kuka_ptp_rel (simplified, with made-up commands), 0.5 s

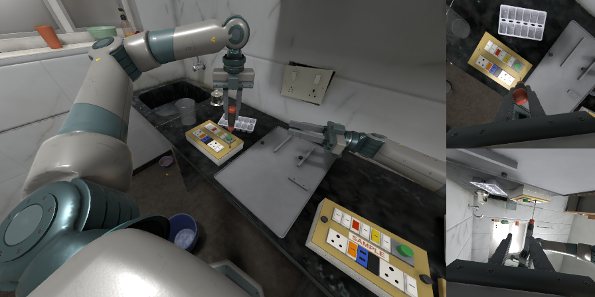R joints 81 27 -97 76 5 51 -105, 656 77 1037, -17 98 0, -98 -17 0, 46. L joints 108 51 -90 108 -75 99 -91, 558 291 1067, 0 0 -100, 52 -86 0, 29. Torso joints 660. Base. Camera 123 45 1388, 59 39 -71, 55 -84 0

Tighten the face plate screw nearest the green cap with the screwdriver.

R: PTP_REL {A1 0.13, A2 0.03, A3 0.00, A4 0.08, A5 0.02, A6 -0.05, A7 0.11}
R: GRIP(46.3)
L: PTP_REL {A1 -1.78, A2 -0.11, A3 2.73, A4 0.13, A5 -0.57, A6 1.56, A7 -39.95}
L: GRIP(19.3)
SET_torso({t1 -1.5})
